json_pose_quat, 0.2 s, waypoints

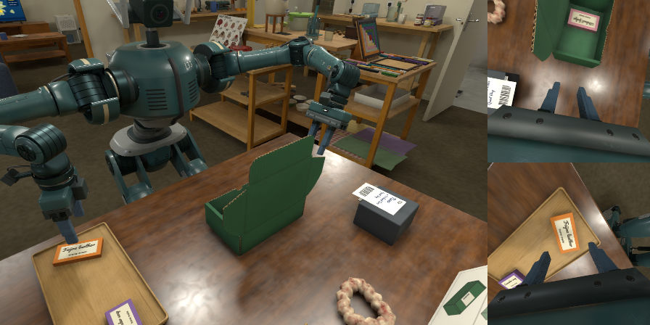R 322 -393 842, -2 0 -100, -90 44 2, 73. L 533 197 911, 1 -43 -90, -100 3 -2, 34. Base. Camera 910 -438 1314, -61 58 -54, 68 73 2
{"right": {"position": [0.322, -0.393, 0.842], "rotation": [0.008, 0.529, -0.849, -0.007], "gripper": 0.073}, "left": {"position": [0.533, 0.197, 0.911], "rotation": [0.149, 0.676, -0.703, 0.160], "gripper": 0.034}, "base": [0.000, 0.000, 0.000]}

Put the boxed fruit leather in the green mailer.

{"right": {"position": [0.323, -0.396, 0.824], "rotation": [0.008, 0.529, -0.849, -0.006], "gripper": 0.070}, "left": {"gripper": 0.035}}
